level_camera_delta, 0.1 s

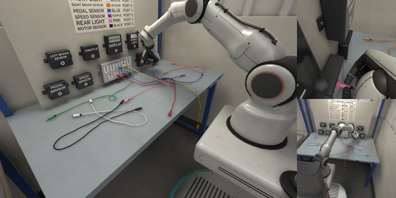R -37 363 1125, -46 87 19, 70 22 68, 0, tips 22 51 153, 26 77 156, 9 64 89, -15 61 80, -31 59 73. Base. Camera 422, -1 52 86, 100 2 0

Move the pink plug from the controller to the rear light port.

R495499503500499500501t505518492i504481489m500500500r500500499l501500500 B500500500
